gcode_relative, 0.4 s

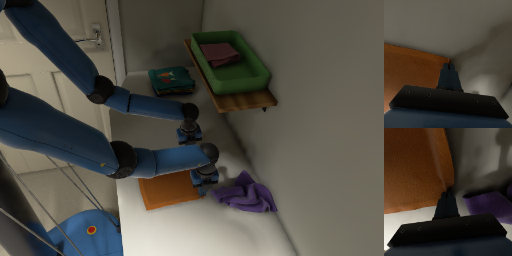R 570 -88 816, 1 0 -100, 100 0 1, 3. L 572 113 839, 9 7 -99, 100 -1 9, 3. Base. Camera 304 -658 1759, 24 68 -70, 96 -27 7

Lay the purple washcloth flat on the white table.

T1 G91 G1 X-12.5 Y-0.2 Z25.9 A-0.3 B-4.7 C-0.4 S3.2
T2 G91 G1 X-7.6 Y0.1 Z21.6 A0.3 B-1.7 C0.0 S0.0
